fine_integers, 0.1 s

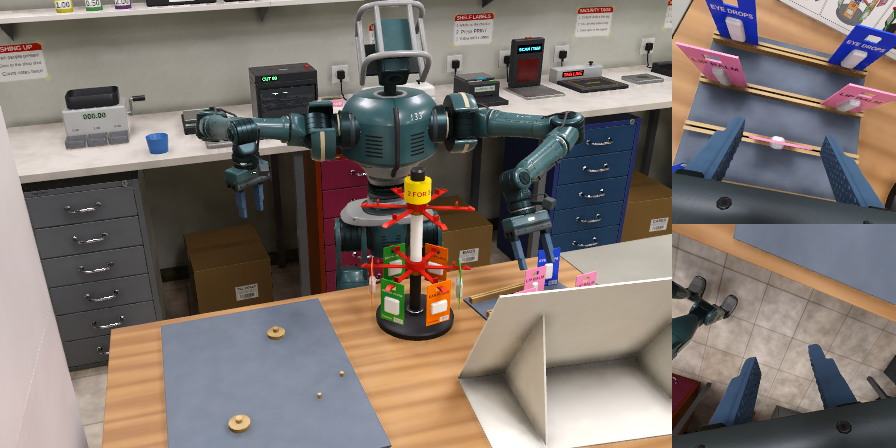R 379 -422 248, -1 1 -100, 70 -72 -1, 46. L 560 279 133, 50 16 -85, 30 -95 0, 73. Base. Camera 1918 -321 907, -90 7 -42, 9 100 -3
37851,-42243,24807,-29006,-11812,72,4632,56028,27867,13320,-29063,-4435,-8264,7292,0,0,0

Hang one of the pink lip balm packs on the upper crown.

37861,-42254,24799,-29006,-11812,77,4632,56037,27868,11068,-29060,-4420,-8271,7292,0,1,0
